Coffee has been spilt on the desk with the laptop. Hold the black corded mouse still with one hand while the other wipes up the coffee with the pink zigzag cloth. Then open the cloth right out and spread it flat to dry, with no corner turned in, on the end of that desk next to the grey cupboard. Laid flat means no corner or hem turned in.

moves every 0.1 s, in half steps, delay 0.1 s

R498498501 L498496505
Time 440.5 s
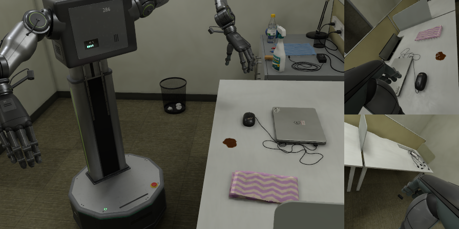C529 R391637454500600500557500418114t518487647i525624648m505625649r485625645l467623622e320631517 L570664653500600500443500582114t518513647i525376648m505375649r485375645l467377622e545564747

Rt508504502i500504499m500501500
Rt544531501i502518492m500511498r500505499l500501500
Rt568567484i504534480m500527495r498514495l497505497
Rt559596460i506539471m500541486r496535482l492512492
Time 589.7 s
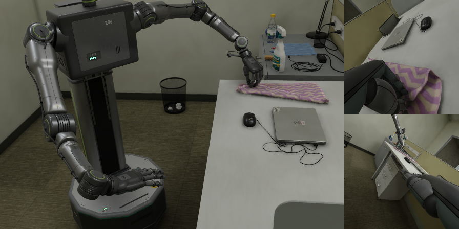C529 R456723494522596520570471565032t566623589i531666621m505679624r480666623l456637612e384665530 L602718713502600497450504587004t518458648i525436650m505434649r485441645l467437630e528618770

Lt500493499i500506498m500505500
Lt500492499m500505499
Lt500497499i499502499m500506499
Lt501492498i499504499m500502499
Lt501485495i499508497m500504497
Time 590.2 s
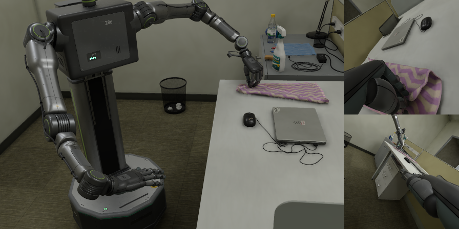C529 R456723494522596520570471565032t566623589i531666621m505679624r480666623l456637612e384665530 L602718713502600497450504587001t517457649i525438650m505438650r485442645l468440629e528618770

Lt502477493i499512496m500505497
L497500503t502482494i499508497m500503498r500498500l499498501
L496500506t501497498i500495500m500492500r500492500l497488502
L494502507t501514499i500478501m500482500r500480500l498479501
L493502509t501520500i500478500m500477501r500477500l502480500
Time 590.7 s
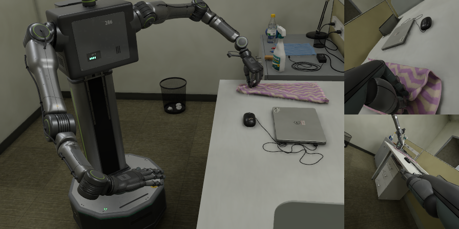C529 R456723494522596520570471565032t566623589i531666621m505679624r480666623l456637612e384665530 L602718713502600497450504587001t517455649i525437650m504436649r485440645l466436631e528618770

L492500508t500521500i499480499m501481500r500484500l502484499
L492500508t500513499i499484498m501486499r500490500l501490499
L492500508t500508499i500488498m501491499r500494500l500494499
L492500508t500506500
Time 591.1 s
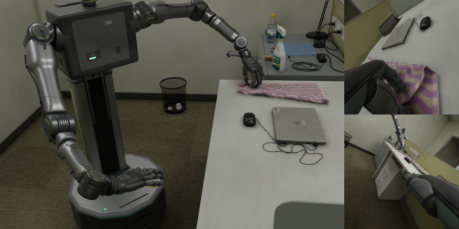C529 R456723494522596520570471565032t566623589i531666621m505679624r480666623l456637612e384665530 L601718715502600497450504587043t518475648i524414649m505412649r485417645l467413630e528617770

L493500509t500500501i500495500m500495500r500499500
L493498509t500491500i500503501m499501501
L493500509t501484498i500509500m499504500l500501500
L493500509t501480496i500512500m500507500
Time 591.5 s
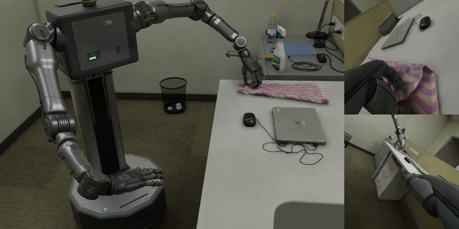C529 R456723494522596520570471565032t566623589i531666621m505679624r480666623l456637612e384665530 L601718716502600497450504587050t518474648i525406648m505407648r485413645l467411630e527617771

L492500508
L492498508t500494499i500505500m500504500r500502500l500502500
L492498508t500502501i500502500r500504500l500504500
L493498509t500505502r500504500l500504500
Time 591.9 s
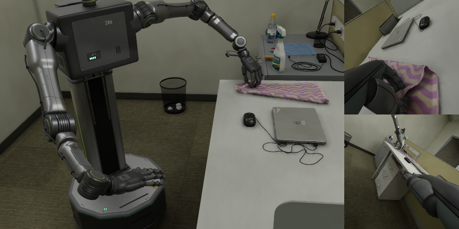C529 R456723494522596520570471565032t566623589i531666621m505679624r480666623l456637612e384665530 L600718717502600496450504587022t519456644i525417648m505414648r485414645l467412630e527616771

Lt500506502i500500501r500503500l500503500
L494498507t499506502i500499501m500500501
Lr500501500l500501500
Lt500503501r500502500l500501500
